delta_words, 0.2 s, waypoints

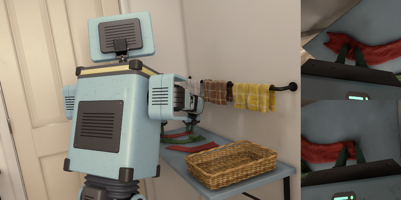R 207 536 1626, -19 92 33, 93 7 36, 24. L 4 537 1633, 2 100 6, 90 1 -43, 24. Base. Camera 1352, -2 17 98, 99 13 0

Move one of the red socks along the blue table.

R left 3 down 3 near 1 close 7 L right 2 down 3 near 2 close 6 B500500500
